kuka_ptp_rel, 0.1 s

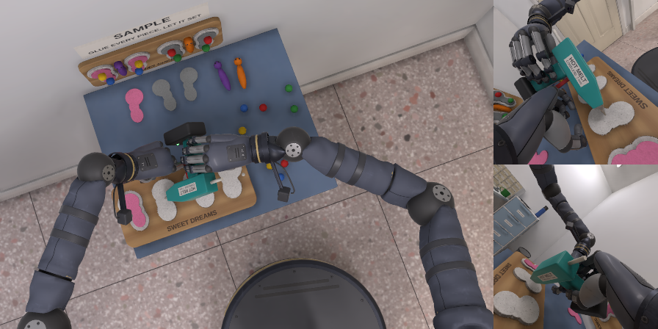R joints 61 8 -70 77 118 -30 -72, 515 228 905, 14 70 -70, -14 71 69, 22, tips 15 26 125, 22 63 125, 4 63 125, -13 61 122, -28 61 109. L joints 78 66 -87 91 118 -62 -63, 514 306 831, 0 1 -100, -22 98 1, 18, tips 17 -23 106, 17 -69 108, 6 -43 74, -10 -40 66, -21 -39 60. Torso joints 599. Base. Camera 318 136 2164, 14 -2 -99, -13 -99 0

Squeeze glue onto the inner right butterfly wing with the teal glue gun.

R: PTP_REL {A1 0.01, A2 0.03, A3 -0.02, A4 0.06, A5 -0.02, A6 0.03, A7 0.04}
R: GRIP(6.9)
R: SET_index({index_x -0.1, index_y 1.7, index_z 0.2})
R: SET_middle({middle_x -0.4, middle_y 1.2, middle_z 0.7})
R: SET_little({little_x -0.2, little_y -1.2, little_z -0.9})
L: PTP_REL {A1 0.09, A2 0.02, A3 0.06, A4 0.16, A5 -0.07, A6 -0.06, A7 0.22}
L: GRIP(18.8)
L: SET_index({index_x -1.0, index_y -0.7, index_z 0.1})
